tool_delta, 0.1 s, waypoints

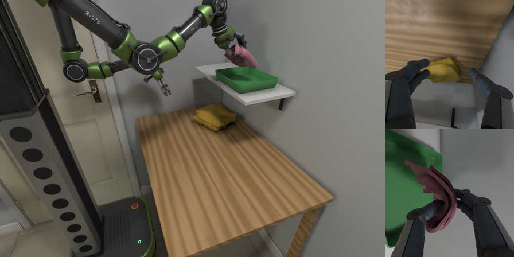R 213 182 977, 72 51 47, 43 -86 28, 4, tips 0 -11 146, 12 10 147, -12 11 147. L -173 441 1154, 38 92 2, -26 9 96, 76, tips 0 47 146, 12 -46 147, -12 -46 146. Base. Camera 1457, -2 52 85, 100 3 0

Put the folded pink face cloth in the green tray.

R493503526514501500496t500526485i500477489m500478490 L501500499500501500500t500500500i500500500m500500500 B500500500
